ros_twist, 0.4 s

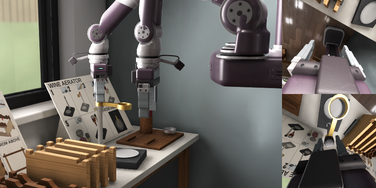R 542 -68 230, -1 0 -100, -44 90 0, 43. L 319 141 240, 0 0 -100, 0 -100 0, 94. Base. Camera 70 1258 481, 23 -96 -17, -97 -24 0

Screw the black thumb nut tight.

right_twist: {linear: {x: -0.002, y: -0.001, z: 0.002}, angular: {x: 0.01, y: 0.00, z: 0.76}}
right_gripper: {position: 0.043}
left_twist: {linear: {x: -0.001, y: 0.000, z: 0.000}, angular: {x: 0.00, y: 0.00, z: 0.00}}
left_gripper: {position: 0.094}
cmd_vel: {linear: {x: 0.000, y: 0.000}, angular: {z: 0.000}}
